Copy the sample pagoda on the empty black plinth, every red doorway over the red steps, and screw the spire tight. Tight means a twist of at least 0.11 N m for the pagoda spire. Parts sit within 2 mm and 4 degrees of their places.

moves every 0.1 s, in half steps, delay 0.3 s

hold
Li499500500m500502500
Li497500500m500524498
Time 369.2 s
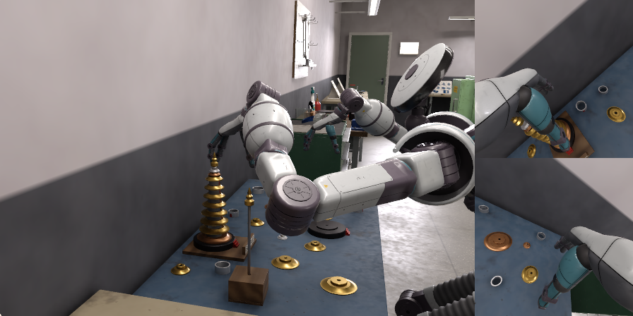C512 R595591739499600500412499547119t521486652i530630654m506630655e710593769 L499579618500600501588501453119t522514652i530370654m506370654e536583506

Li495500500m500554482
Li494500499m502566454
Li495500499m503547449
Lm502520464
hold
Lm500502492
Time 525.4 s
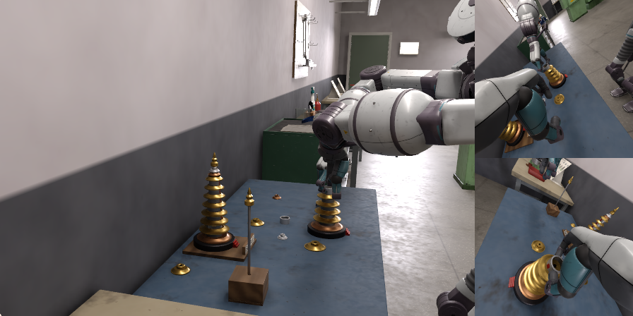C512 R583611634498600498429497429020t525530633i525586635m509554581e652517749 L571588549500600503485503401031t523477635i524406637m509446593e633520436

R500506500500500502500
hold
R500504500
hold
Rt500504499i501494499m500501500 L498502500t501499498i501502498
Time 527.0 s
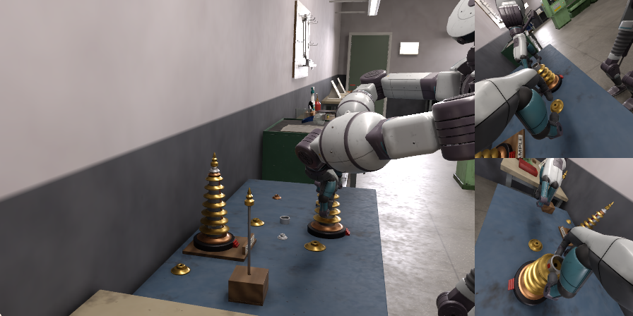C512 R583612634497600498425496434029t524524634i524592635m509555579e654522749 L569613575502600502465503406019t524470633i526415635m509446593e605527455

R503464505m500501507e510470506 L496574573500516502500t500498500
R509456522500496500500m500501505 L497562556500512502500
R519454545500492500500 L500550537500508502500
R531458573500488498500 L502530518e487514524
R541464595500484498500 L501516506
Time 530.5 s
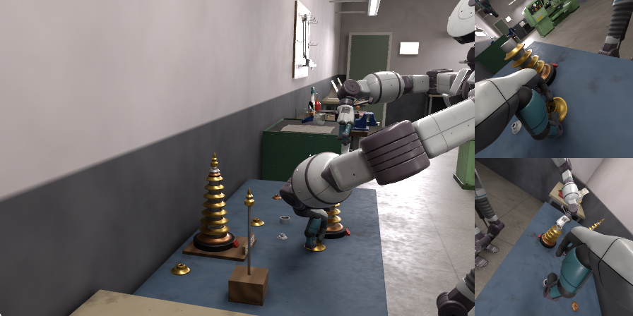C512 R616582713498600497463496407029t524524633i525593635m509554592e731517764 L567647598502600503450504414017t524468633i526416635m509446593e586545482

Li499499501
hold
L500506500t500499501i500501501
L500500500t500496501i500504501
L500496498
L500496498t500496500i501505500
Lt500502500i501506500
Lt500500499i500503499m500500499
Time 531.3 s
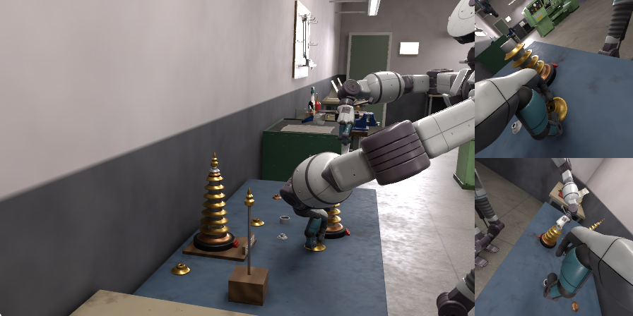C512 R616582713498600497463496407029t524524633i525593635m509554592e731517764 L567646598502600503450504414014t524466634i526417636m509446593e586545481

Lt500498498i500503498m500500497
Lt501495498i501503498
Lt501495498i501504498m500500497
Lt501495498i501505498m500500497
Lt500494498m500500497
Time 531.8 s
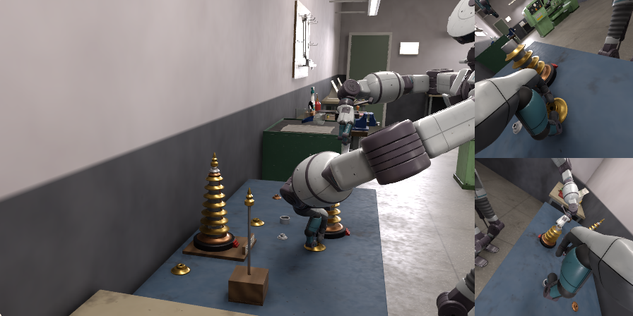C512 R616582713498600497463496407029t524524633i525593635m509554592e731517764 L567646598502600503450504414012t524466633i526422635m509446592e586545481

Li501506498m500500496
Lt501493498m500500496
L500498500i501507497m500500496
L500494500t501492497i501508497m500500496
L500486500m500500496
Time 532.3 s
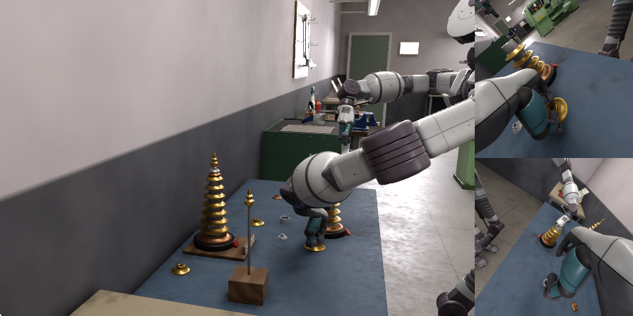C512 R616582713498600497463496407029t524524633i525593635m509554592e731517764 L567646598502600503450504414011t524465633i526421636m509446586e586545481

L500470502500502500500t501491496i502509496
L500454508t501490496i502510496m500499498
L501430520500504500500t501489496i502511495e489466505
L503412530500508500500i501511495e483460514
L506398542500512500500t501488495m500500501e478456521
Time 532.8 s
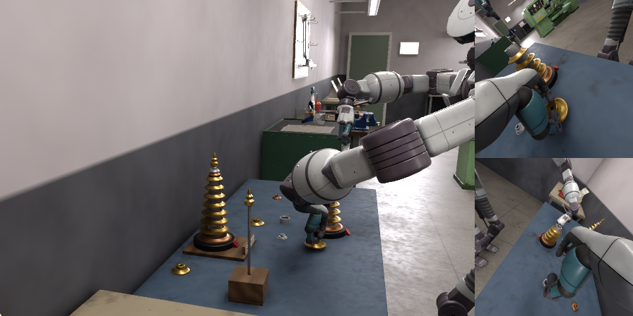C512 R616582713498600497463496407029t524524633i525593635m509554592e731517764 L567640598502600503449504414011t524465634i527422636m509445580e586543480

L507392550500512500500t501487494i501512494e476456530
L506388552500512498500t501486494i502512494e474456537
L506388554500514498500i502513494e473454541
L508400562500514500500e469460552
L508416572500514500500t502485493i503514493e467466563
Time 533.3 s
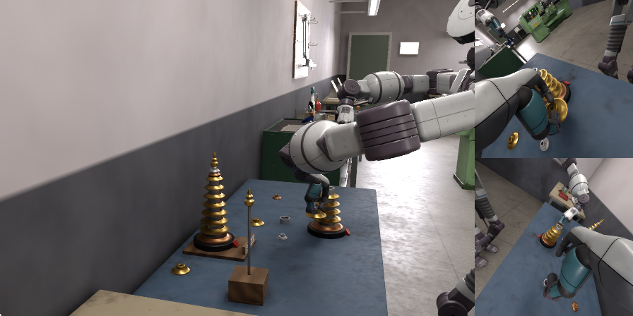C512 R616582713498600497463496407029t524524633i525593635m509554592e731517764 L569614609502600503441504419012t524465634i526422636m509445581e581531486

L510444586500512498500e465480578
L511468594500512498500t502484493i503515492e464490593
L512492586500510500500e470502585
L509502566500508502500t501483492i502516491m500500499e480506566
L507508537e489508542
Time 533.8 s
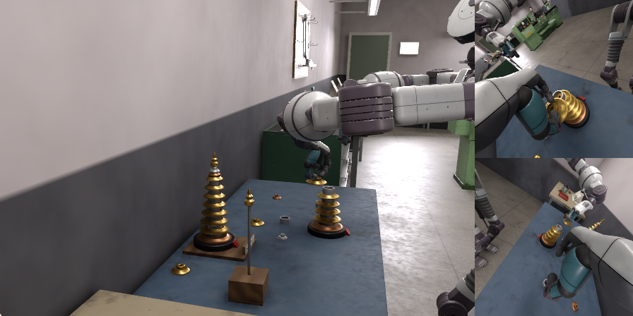C512 R616582713498600497463497407029t524524633i525593635m509554592e731517764 L571596627503600503433504426011t525465634i527422636m509445581e574524499

L504508516t502481492m500500498e496506517
L502506501502500500500e499504504
L500500498
hold
hold
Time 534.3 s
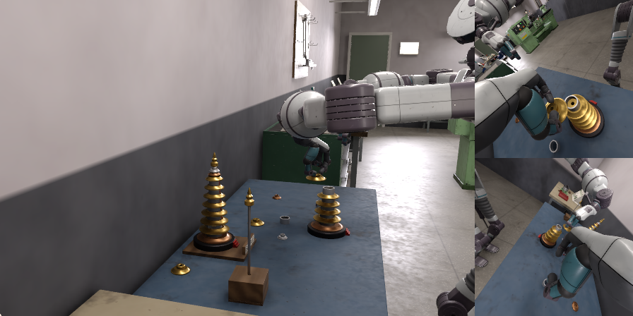C512 R616582713498600497463496407029t524524633i525593635m509554592e731517764 L573597639503600502429503430011t524465634i526422636m509445579e569525514

hold
L500498500
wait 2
L506500499
L513502495
L524504488
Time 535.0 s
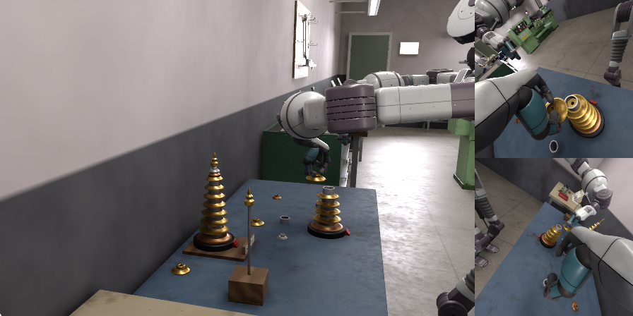C512 R616582713498600497463496407029t524524633i525593635m509554592e731517764 L573597639503600503429504430011t524465634i526422636m509445579e570525514

L531506485
L535508484
L535510484e505498485
L528512487
L517512492
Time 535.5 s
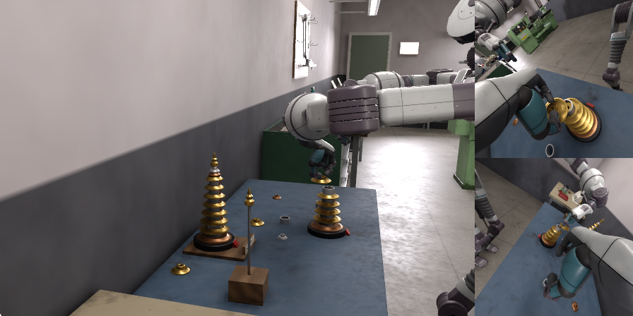C512 R616582713498600497463496407029t524524633i525593635m509554592e731517764 L579599636502600503429504430011t524465634i526422636m509445579e571526510

L509514496
L504514499
L502516500
L502514500
L502510500
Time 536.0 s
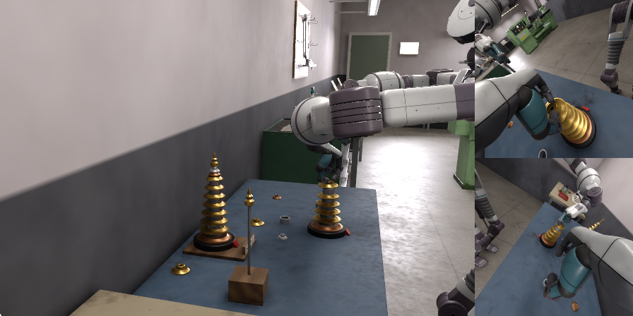C512 R616582713498600497463496407029t524524633i525593635m509554592e731517764 L584603634503600503429504430011t524465634i526422636m509445579e571527508

hold
hold
R492506494500498498500t500501500i500498500 L500504498t501486494i502513494
R480516484500494498500 Lt501495498i501505498
R462530470500486500500t500504500i500496499m500500498 Lt500501500i500499500
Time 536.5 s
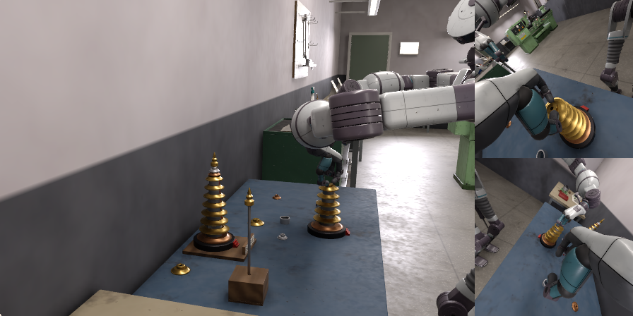C512 R616582713498600497463496407029t524524633i525593635m509554592e731517764 L584604634503600502429504430011t524465634i526422636m509445579e571528508

R446542455500480500500t500501500i500499500m500500501
R432552444500476500500e377472502 Lt500502500i500499500
R423558436500472500500i500501500 Li500498500
R421560434500470502500 Lt500504500i499496500
R423564434500470502500 Lt500505500i499492499m500501504
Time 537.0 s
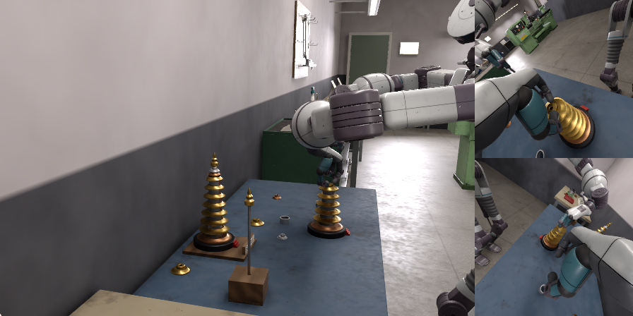C512 R605591704500600496476496403025t525526633i525590635m509554593e711513765 L584605634503600502429504430013t524466634i526420636m509445579e571529508

R423562434500472502500e359510467 L500494502t500503500i499494499m500501508
R423562434500472502500e361514458 L500486502t500500499i500498499m500502509
R423562434500470502500e367522451 L500474498m500500508
R421562432500470502500e372532443 L500464492500498500500m500499506
R421560432500472502500e376538434 L496456474500494500500m500499504e509470467
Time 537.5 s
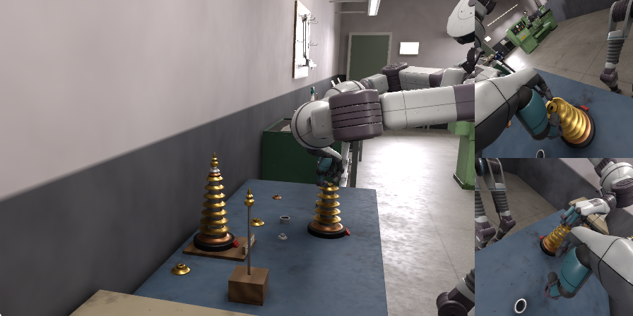C512 R586605688501600496500496400026t524526633i525590635m509554593e680513760 L584604634503600502429504430020t524470634i525413635m509446585e571529508

R423562434500472502500e382542427 L493458450500488500500e519468442
R421560432500470502500e389544419 L486460421500478500500e536470407
R423562432500470502500e393548412 L486468396500472500500e553478383
R427562435502472501500e405550409 L483472381500468498500e568482369
R434556444502476501500e418546410 L481472375500466500500e580482368
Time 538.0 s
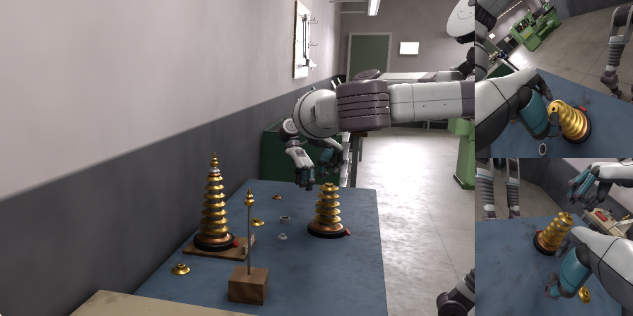C512 R565622671502600496527496404026t524526633i525590635m509554593e645521744 L583594627502600502434503425019t524469633i525414635m509446592e573522501

R451550456500482502500e440540426 L481474375500466500500e591486372
R467542473500488502500 L484474376500466498500e598490383
R483524490 L482472377500466498500e606490389
R495516497502498501500 L482476377498466500500e610496399
L482474377498466500500e613500410
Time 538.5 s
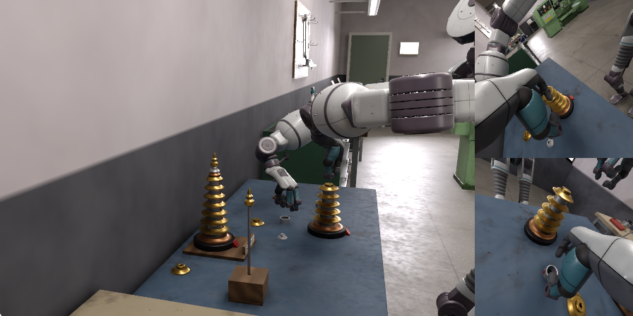C512 R548638655503600496549495413026t524526633i525590635m509554593e620536718 L577586592501600504462504408019t524469633i525414635m509446592e598517462

R500500500500500502500 L482472377498466499500e615504420
L482476387498470499500e604502435
R500502500 L484482405498474500500
L489488433498482500500
L492492459498488500500
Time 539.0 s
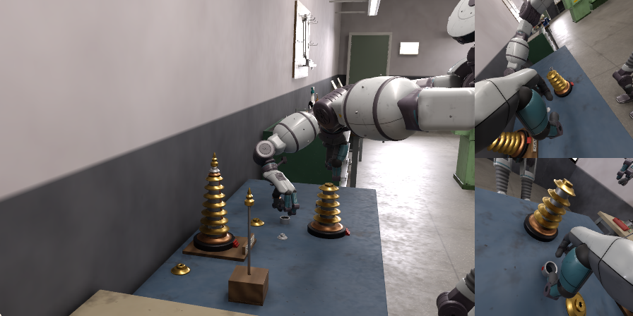C512 R547639655502600497549497413026t524526633i525590635m509554593e619537717 L573580562501600504490504401019t524469633i525414635m509446592e622517441

L494496483
hold
hold
hold
R500504500
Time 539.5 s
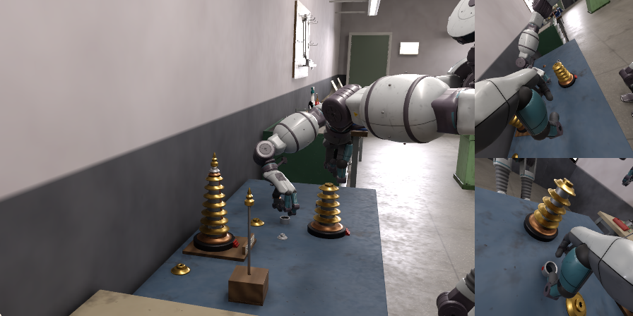C512 R547640655502600497549497413026t524526633i525590635m509554593e619537717 L571577549500600504502504400019t524469633i525414635m509446592e638518433

R500508500
R501516498
R500522498
R500526498
R500524498
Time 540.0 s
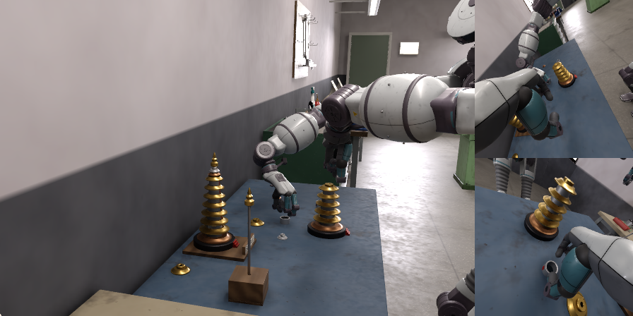C512 R547641655502600497549496413026t524526633i525590635m509554593e619538717 L571577549500600503502503400019t524469633i525414635m509446592e637518433

R501520498
R500516500
R500512502
hold
R500502500
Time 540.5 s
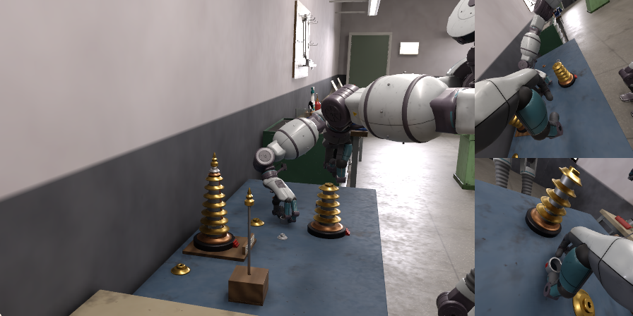C512 R547647654502600497549496413026t524526633i525590635m509554593e618543715 L571577549500600503502503400019t524469633i525414635m509446592e637518433

hold
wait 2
Rt499504500i500497500
Rt500505500i501495500
hold
Rt500503500i500495500
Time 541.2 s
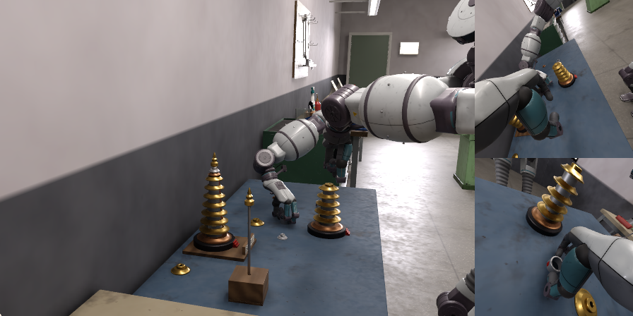C512 R547648654502600497549497413025t524526633i525590635m509554593e618543715 L571577549500600503502503400019t524469633i525414635m509446592e637518433

Rt500498500i499500500
Rt500500499i500498499m500500498
Rt501503498i501496498m500499496
Rt501506498i501494498
Rm500500496
Rt500506499i501493498m500500496
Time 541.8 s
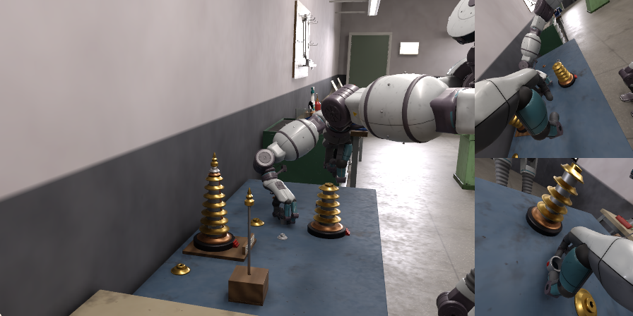C512 R547648654502600497549497413021t524529633i525585635m509554593e618543715 L571577549500600503502503400019t524469633i525414635m509446592e637518433

Rm500500496
Rm500500496
Rm500500496
R500498500
R500492500m500500496e498488500
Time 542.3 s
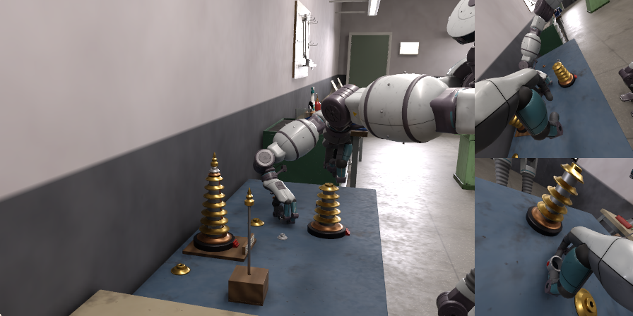C512 R547648654502600497549497413017t524531633i526584634m509553586e618543715 L571577549500600503502503400019t524469633i525414635m509446592e637518433

R500480500
R502466500500502500500
R507448496500506500500m500502499
R514426491500512500500e519450537
R522408489500518500500e527434547
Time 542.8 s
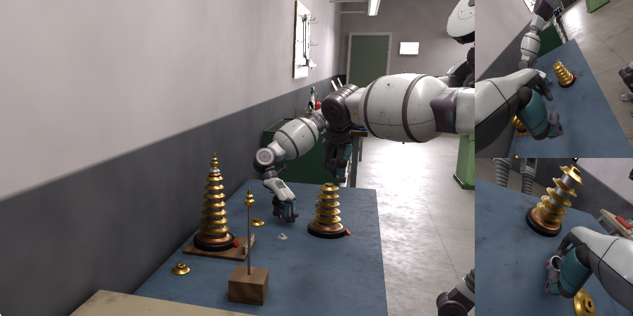C512 R547646654502600497549497413017t524531633i526584634m509554580e618541715 L571577549500600503502503400019t524469633i525414635m509446592e637518434

R529398485500524498500e537428553 L502500500
R531390483498530499500e544428556
R532386480498530499500e547426553
R536390479498530499500e548428546
R540398476498530499500e549432542
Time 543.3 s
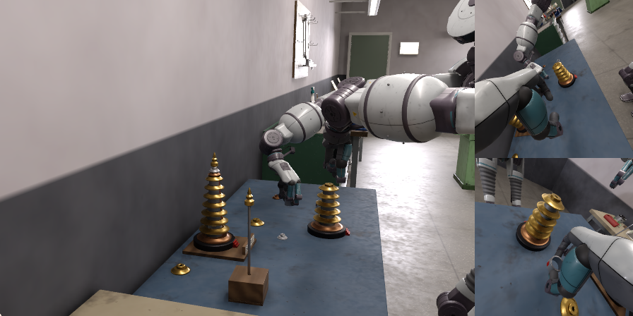C512 R552623651501600498535497406018t524531633i526584634m509555579e627523728 L571577549500600503502503400019t524469633i525414635m509446592e638518433

R549414470498530500500e550436538
R561440463498528499500e546446532
R563466463498524499500
R558494466498520499500
R542506476498514500500
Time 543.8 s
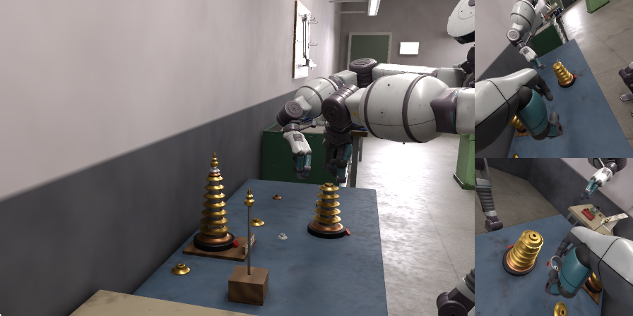C512 R563597644500600497508497400018t524531633i526584634m509555579e639505739 L571577549500600503502503400019t524469633i525414635m509446592e638518433

R522510487500506500500
R507506496
hold
hold
hold
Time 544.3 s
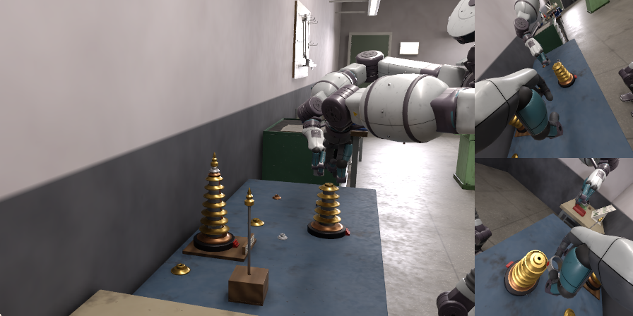C512 R574596638500600497495497400018t524531633i526584634m509555579e643501741 L571577549500600503502503400019t524469633i525414635m509446592e638518433

hold
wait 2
R502502500500504500500
R503502497500510500500e504488501
R507502496500516500500e506478501
R511504495500524500500
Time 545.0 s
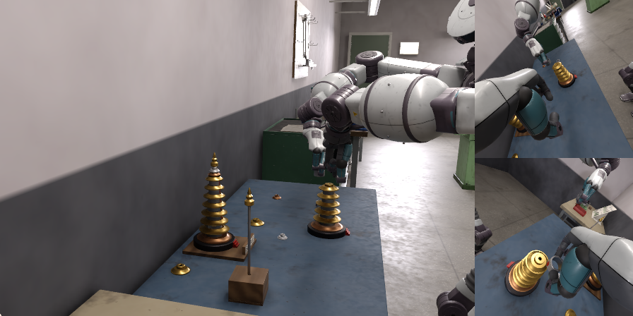C512 R575596638500600497494497400018t524531633i526584634m509555579e644501742 L571577549500600503502503400019t524469633i525414635m509446592e638518433

R517506494500530500500e515470505
R519506492500534500500e515472505
R519506492500534500500e513466501
R519508492500534502500e504460493
R517504492500530502500e502460489
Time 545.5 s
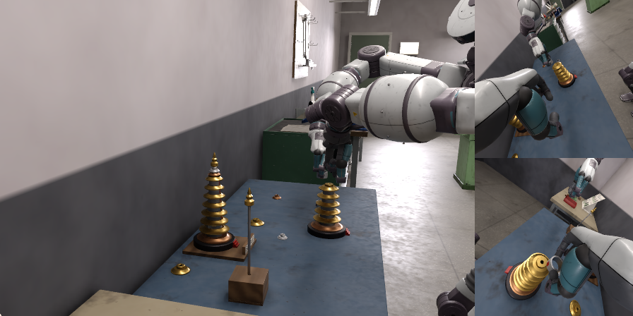C512 R577598637500600497474497403018t524531633i526584634m509555579e645496742 L571577549500600503502503400019t524469633i525414635m509446592e638518433

R519510492500526500500e501476494
R513506493498518500500e505496503
R513516493498510500500e500518508
R506518499e502532508
R502516500e502532510
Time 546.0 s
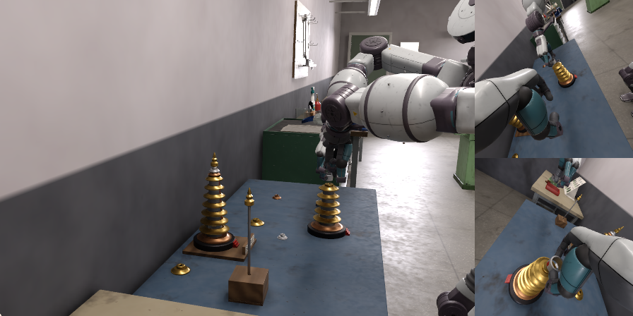C512 R582600634499600497448497415018t524531633i526584634m509555579e647488741 L571577549500600503502503400019t524469633i525414635m509446592e638517433

R500516500e502534510
R502516500e502532508
R502512500e504532509
R500504500e506524509
Re503518505
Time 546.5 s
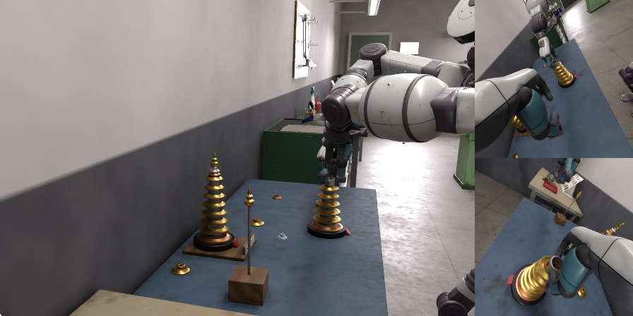C512 R583605634498600497447496416018t524531633i526584634m509555579e648496743 L571577549500600503502503400019t524469633i525414635m509446592e638518433

R500504500
hold
hold
Rt500504499i500495499 L494506510t500499500i500502500
Rt500501500i500498500 L487514525i500501500
Rt500499500i501500500 L476526549t500494499i501506498m500500498
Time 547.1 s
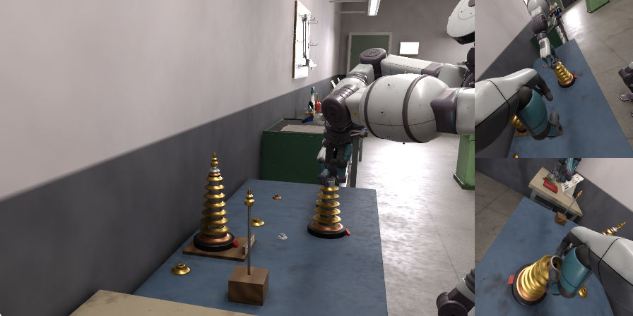C512 R583605634498600497447496416018t524532633i526584634m509555579e648499745 L571577549500600503502503400019t524469633i525414635m509446592e638518433

Ri500501500 L465538570t500498500i500502500m500500501
Rt500499500 L455550588t500497499i500503499m500500499
Rt500499500i499501500 L449556600t501493498i501507498m500500497e396500567
Rt500496500i499503499 L449558606t500502501i500499501m500500501e395504578
Rt500495500i499504499 L449556606t500503502e400508583
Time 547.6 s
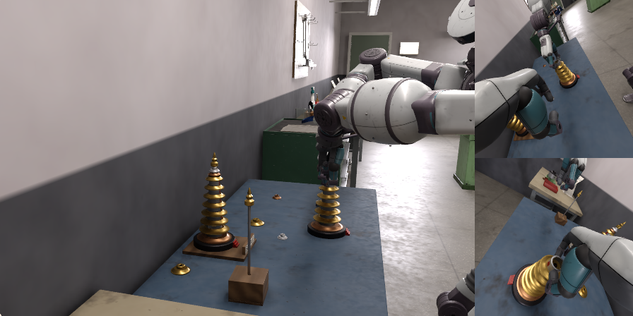C512 R583605634498600497447496416019t524531633i526586635m509555579e648499745 L566582558500600503502503400013t524466632i526418634m509446592e627518439

R502496500i500502500e505510505 L451560606e405514588
R500486500t500499500i500501500m500499506e511514510 L448556604500502502500t500501500e413518592
R500472502500500500500i500500501m500500507e517510512 L449556606e419520595
R504464507m500500507e522500513 L449558606e426524599
R510456524m500500507e537486520 L450560604e433530602
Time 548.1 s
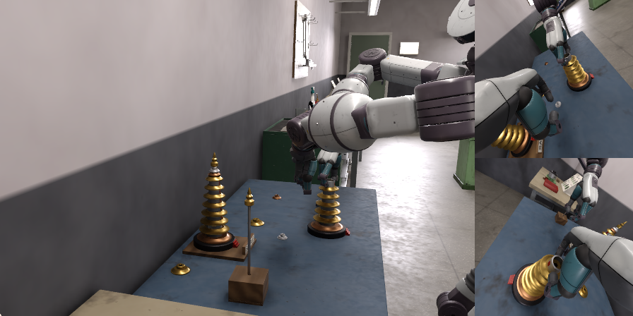C512 R583605634498600497447496416027t524525633i525589634m509555579e649500745 L551599588501600503502503400014t524466634i526417635m509446593e595520465

R517454545m500499506 L448556604e440532604
R531460573i500501500 L451558606e447538607
R541464595m500500502 L449556608503500503500e454540611
R546468610 L449558606e461544614
R547470616 L448556604501502504500e469546614
